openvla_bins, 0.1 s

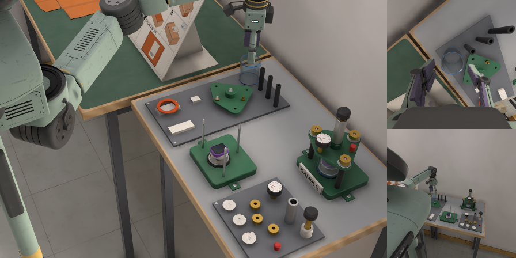R 163 -222 1535, -1 72 69, -9 69 -72, 71. Base. Camera 1005, 1 -72 -69

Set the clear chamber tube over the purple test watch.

128 129 128 128 129 129 150 128 128 128
